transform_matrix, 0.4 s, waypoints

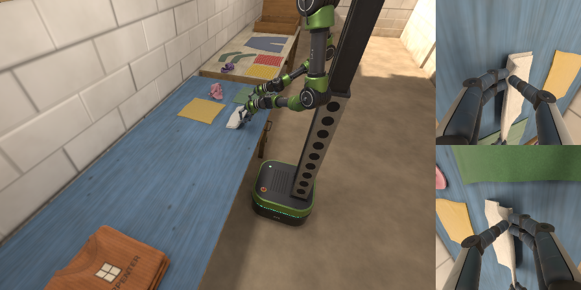R 369 -122 875, 45 0 -90, -90 1 -45, 0, tips 0 -8 145, 12 8 147, -12 7 147. L 371 100 875, 45 0 -89, 89 -1 45, 0, tips 0 9 145, 12 -7 146, -12 -8 146. Base. Camera 63 1277 1725, 29 -69 -67, -93 -37 -2
right matrix: -0.009 -0.895 0.446 0.369 -1.000 0.009 -0.002 -0.122 -0.002 -0.446 -0.895 0.875; gripper: 0.000; thumb: 0.000 -0.008 0.145; index: 0.012 0.008 0.147; middle: -0.012 0.007 0.147
left matrix: 0.008 0.894 0.449 0.371 1.000 -0.010 0.001 0.100 0.005 0.449 -0.894 0.875; gripper: 0.000; thumb: 0.000 0.009 0.145; index: 0.012 -0.007 0.146; middle: -0.012 -0.008 0.146
base: 0.000 0.000 0.000

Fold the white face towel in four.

right matrix: -0.009 -0.888 0.460 0.336 -1.000 0.009 -0.001 -0.119 -0.003 -0.460 -0.888 0.850; thumb: 0.000 0.003 0.140; index: 0.012 0.000 0.143; middle: -0.012 -0.002 0.143
left matrix: 0.008 0.888 0.459 0.338 1.000 -0.008 -0.001 0.103 0.003 0.459 -0.888 0.850; thumb: 0.000 -0.002 0.140; index: 0.012 0.001 0.143; middle: -0.012 -0.001 0.143
